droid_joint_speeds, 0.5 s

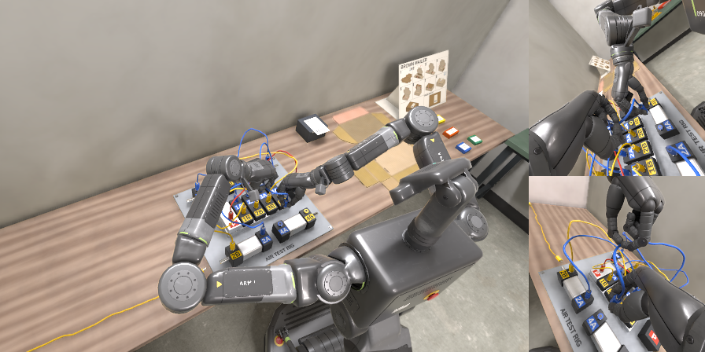R joints 112 9 -100 115 68 -50 84, 340 159 1011, -13 22 -97, 76 64 5, 6, tips 15 36 124, 24 55 126, 5 60 125, -10 43 56, -22 42 51. L joints -50 101 68 117 134 -60 -43, 370 232 1084, 7 -21 -97, -26 94 -22, 0, tips 17 -38 107, 19 -52 108, 7 -45 63, -10 -43 56, -22 -42 51. Torso joints 274. Base. Camera -169 534 1863, 57 -31 -76, -37 -92 10

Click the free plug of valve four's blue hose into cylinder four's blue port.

[-0.32, -0.05, -0.21, -0.01, -0.51, 0.03, 0.21, 1.00, -0.004, 0.000, 0.000, 0.001, -0.002, -0.002, 0.000, 0.000, 0.000, 0.000, 0.000, 0.000, 0.000, 0.000, 0.000, -0.03, 0.03, -0.58, -0.06, 0.15, 0.05, -0.85, 1.00, 0.000, 0.000, 0.000, 0.000, 0.000, 0.000, 0.000, 0.000, 0.000, 0.000, 0.000, 0.000, 0.000, 0.000, 0.000, -0.001, 0.000, 0.000, 0.000]
